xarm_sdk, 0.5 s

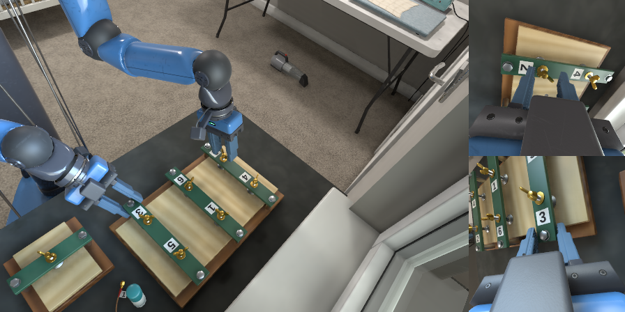R 502 123 912, 53 48 -69, 14 -86 -49, 33. L 521 370 948, 24 8 -97, 94 24 26, 38. Base. Camera 823 53 1521, -39 46 -80, 62 77 14
right.set_servo_cartesian([502.3, 123.0, 911.7, -144.7, -31.7, -11.1])
right.set_gripper_position(302)
left.set_servo_cartesian([520.9, 370.4, 947.6, 165.1, -1.1, 104.6])
left.set_gripper_position(344)
base.move(0.0, 0.0, 0.0)

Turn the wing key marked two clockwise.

right.set_servo_cartesian([502.5, 123.0, 911.4, -145.0, -31.8, -11.0])
right.set_gripper_position(213)
left.set_servo_cartesian([520.7, 370.8, 947.6, 166.6, 6.6, 134.3])
left.set_gripper_position(1)
base.move(0.1, 0.1, 0.0)
